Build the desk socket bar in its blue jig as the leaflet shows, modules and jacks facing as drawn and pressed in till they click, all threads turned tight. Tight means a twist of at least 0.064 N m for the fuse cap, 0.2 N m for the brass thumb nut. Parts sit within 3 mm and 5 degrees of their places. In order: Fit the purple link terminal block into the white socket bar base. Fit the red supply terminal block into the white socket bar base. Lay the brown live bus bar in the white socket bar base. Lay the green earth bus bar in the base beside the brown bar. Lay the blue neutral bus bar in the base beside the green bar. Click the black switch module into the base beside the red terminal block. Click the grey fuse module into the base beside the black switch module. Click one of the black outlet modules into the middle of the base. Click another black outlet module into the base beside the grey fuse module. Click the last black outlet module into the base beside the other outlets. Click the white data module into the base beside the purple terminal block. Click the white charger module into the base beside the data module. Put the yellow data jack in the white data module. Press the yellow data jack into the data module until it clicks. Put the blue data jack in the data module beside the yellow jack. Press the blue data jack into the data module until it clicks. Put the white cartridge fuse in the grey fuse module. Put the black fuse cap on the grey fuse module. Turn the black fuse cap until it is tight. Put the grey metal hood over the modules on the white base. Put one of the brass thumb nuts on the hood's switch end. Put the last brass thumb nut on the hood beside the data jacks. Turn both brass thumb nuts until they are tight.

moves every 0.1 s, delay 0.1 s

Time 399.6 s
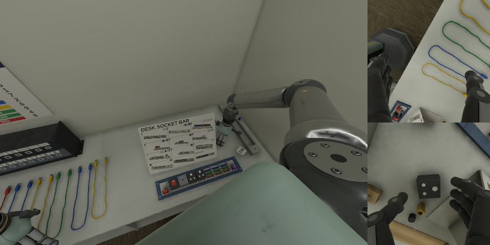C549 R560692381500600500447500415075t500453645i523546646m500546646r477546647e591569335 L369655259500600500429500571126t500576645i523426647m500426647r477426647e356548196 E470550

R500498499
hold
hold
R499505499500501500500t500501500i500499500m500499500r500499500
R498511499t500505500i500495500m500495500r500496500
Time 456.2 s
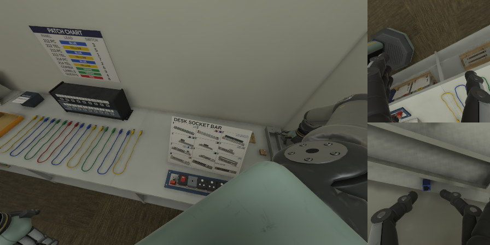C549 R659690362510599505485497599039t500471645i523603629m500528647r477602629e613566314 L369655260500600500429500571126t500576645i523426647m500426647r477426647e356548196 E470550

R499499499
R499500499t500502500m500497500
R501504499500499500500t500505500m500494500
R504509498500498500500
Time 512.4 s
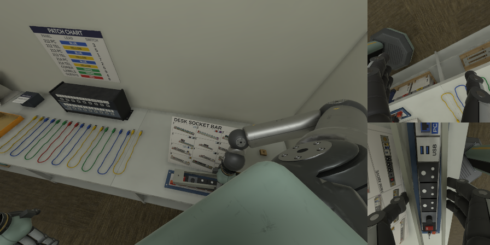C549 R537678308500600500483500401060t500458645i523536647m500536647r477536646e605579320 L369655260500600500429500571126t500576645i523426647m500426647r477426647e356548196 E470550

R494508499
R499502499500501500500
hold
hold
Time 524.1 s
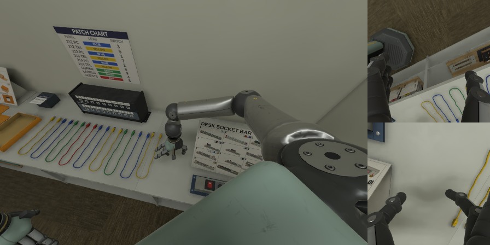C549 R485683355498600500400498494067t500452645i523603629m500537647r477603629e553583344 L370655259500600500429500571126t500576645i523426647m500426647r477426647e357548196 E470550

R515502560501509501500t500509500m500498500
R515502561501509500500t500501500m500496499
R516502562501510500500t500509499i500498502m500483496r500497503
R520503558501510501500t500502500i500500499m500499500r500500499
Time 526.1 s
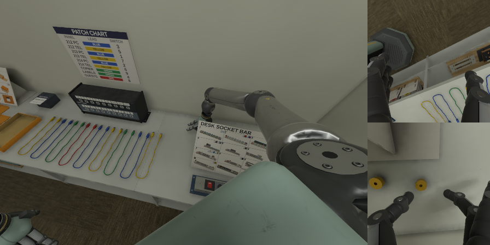C549 R530695397497600501402497521052t500464645i523599632m500534647r477600632e564583341 L369655259500600500429500571126t500576645i523426647m500426647r477426647e356548195 E470550

hold
hold
R506503496t500503500i500503497m500497500r500503497
R510508493t500505500m500495500
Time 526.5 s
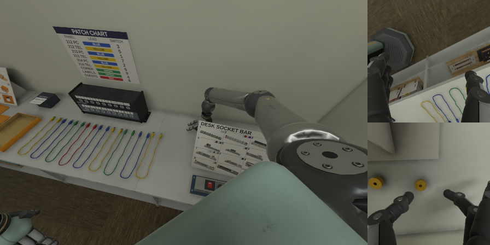C549 R531695397497600501402497521052t500464645i523600631m500534647r477600632e565584341 L370655259500600500429500571126t500576645i523426647m500426647r477426647e356548195 E470550

R509512494m500495500
R505513496t500505500m500495500
R503514497t500505500i500503497m500495500
R501512499t500505500m500495500
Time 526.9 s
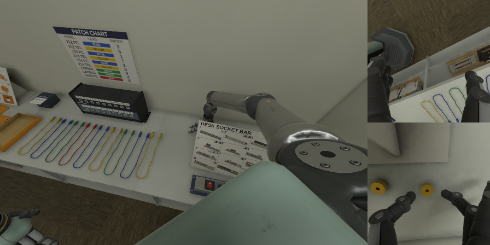C549 R534700395497600501402497521042t500469645i523599632m500529647r477599632e564587340 L369655259500600500429500571126t500576645i523426647m500426647r477426647e356548195 E470550

R501507499t500505500m500495500
Rt500505500m500495500
Rt500505500m500495500
Rt500505500m500495500
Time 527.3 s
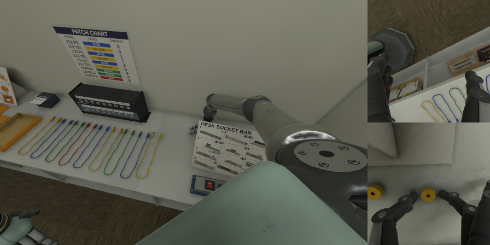C549 R534703395497600501402497521032t500474645i523599633m500523647r477599632e563588340 L370655259500600500429500571126t500576645i523426647m500426647r477426647e356548196 E470550

R500500499t500505500m500495500
Rt500505500m500495500
Rt500505500m500494500
Rt500501500m500498499
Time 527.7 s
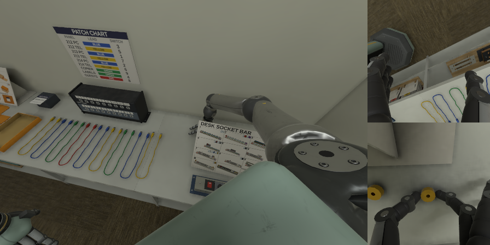C549 R534703395497600501402497521023t500478645i523599633m500518647r477599632e563588340 L369655259500600500429500571126t500576645i523426647m500426647r477426647e356548196 E470550

Rt500508497i500502498m500487495r500502498
Rt500516494i500499500m500476489r500499501
R500498499t500521491i500496503m500469484r500496503
R500487499i500495504m500471485r500494504
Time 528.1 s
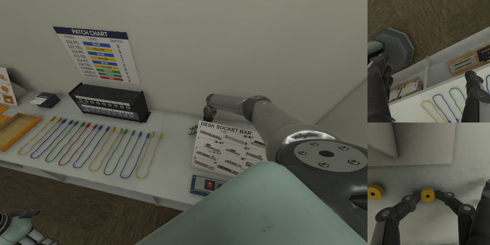C549 R534703395497600501402497521019t500479644i523595636m500516646r477597634e563588340 L369655259500600500429500571126t500576645i523426647m500426647r477426647e356548195 E470550

R497476500t500521491i500496503m500470485r500494505
R481472504i500498502r500493505
R462474507i500498501r500493504
R448478509i500498501r500494504
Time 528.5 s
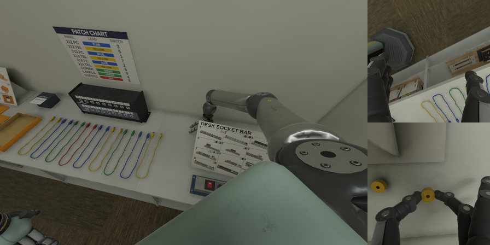C549 R525693397496600501402496521018t500480644i523590639m500516646r477589640e562583342 L369655259500600500429500571126t500576645i523426647m500426647r477426647e356548196 E470550

R441482507
R439483495500499500500r500495503
R447484478500498500500i500503498r500497501
R461487459500496500500
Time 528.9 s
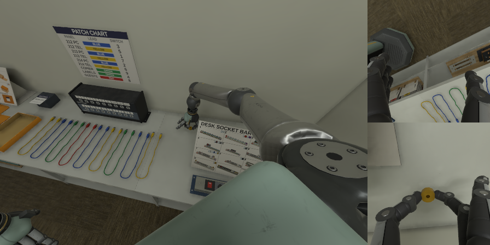C549 R503687396497600501402497520018t500480644i523585643m500516646r477585642e548582344 L370655259500600500429500571126t500576645i523426647m500426647r477426647e357548195 E470550

R475491445500495500500r500499500
R484493438500495501500r500496502
R488495437500495501500
R488496436500495500500e511505496
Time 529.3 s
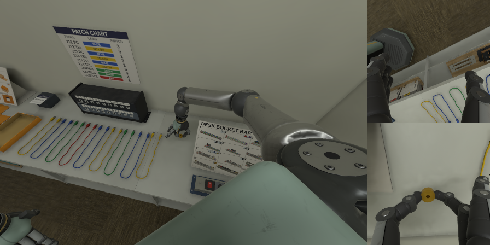C549 R490683370496600501401496512018t500480644i523585642m500516646r477581644e556585342 L369655259500600500429500571126t500576645i523426647m500426647r477426647e356548195 E470550

R487496437499495500500
R489495437499494500500e501504498
R494495435499493500500e498497502
R507496438500491501500e505495502
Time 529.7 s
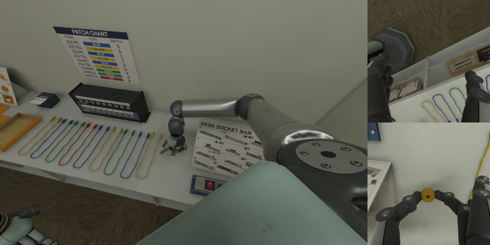C549 R486681345496600501400496505018t500480644i523585642m500516646r477579645e558586342 L370655259500600500429500571126t500576645i523426647m500426647r477426647e357548196 E470550

R522497441499487501500e516500497
R539499451499481500500e531501493
R551500461499477500500e542495491
R556501468499477501500e549490488
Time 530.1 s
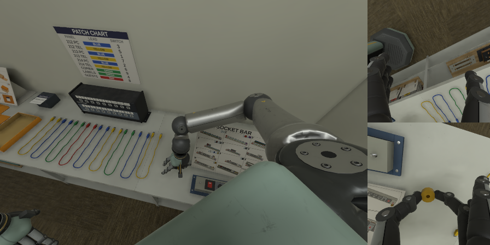C549 R500680320496600499403496477018t500480644i523585642m500516646r477579645e571585339 L370655260500600500429500571126t500576645i523426647m500426647r477426647e357548196 E470550

R554501474499480501500e549489485
R542502481499485500500e539494484
R527503488500490500500
R512502494500495500500
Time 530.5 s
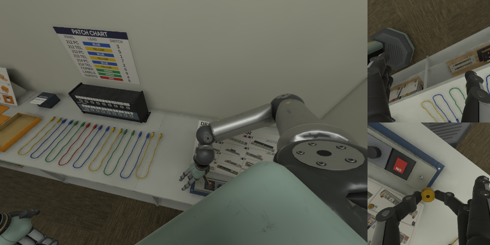C549 R516681312495600498410494456018t500480644i523585642m500516646r477579645e587582333 L369655260500600500429500571126t500576645i523426647m500426647r477426647e356548196 E470550

hold
hold
hold
hold
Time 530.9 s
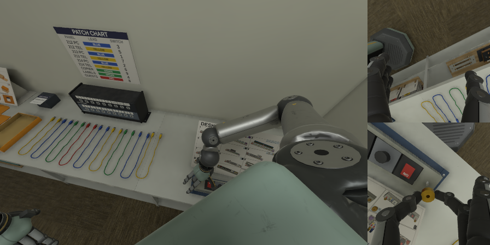C549 R519682311495600497411495454018t500480644i523586642m500516646r477579645e588582332 L369655260500600500429500571126t500576645i523426647m500426647r477426647e356548196 E470550

hold
R502500499
hold
hold
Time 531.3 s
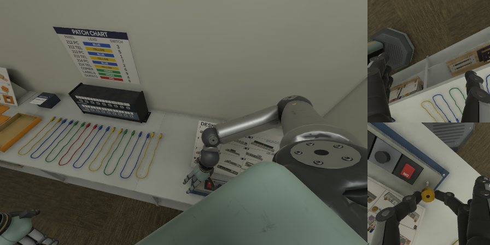C549 R519682311495600497411495454018t500480644i523586642m500516646r477579645e588582332 L369655260500600500429500571126t500576645i523426647m500426647r477426647e356548196 E470550

hold
R500505499501499499500
R500511498503499499500
R500514498
R500513499
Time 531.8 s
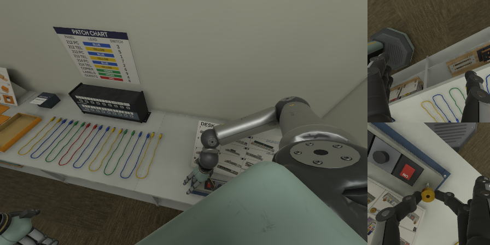C549 R519686311496600500412497453018t500480644i523586642m500516646r477579645e587584332 L369655260500600500429500571126t500576645i523426647m500426647r477426647e356548196 E470550

R501510499
R501507498
R500504499
R500502500
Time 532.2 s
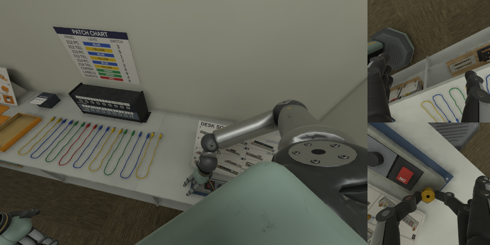C549 R518690311496600500412497453018t500480644i523586642m500516646r477579645e586586331 L369655260500600500429500571126t500576645i523426647m500426647r477426647e356548196 E470550

R500502500
R501502499
R501501499
hold
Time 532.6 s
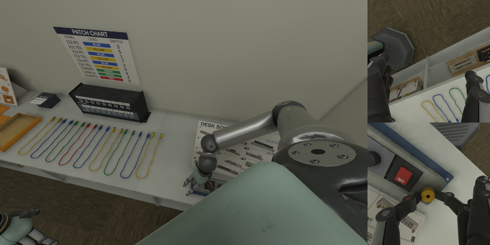C549 R518691311496600500412497453018t500480644i523586642m500516646r477579645e586586331 L369655260500600500429500571126t500576645i523426647m500426647r477426647e356548196 E470550

hold
R501503499
R501506499
R501504499
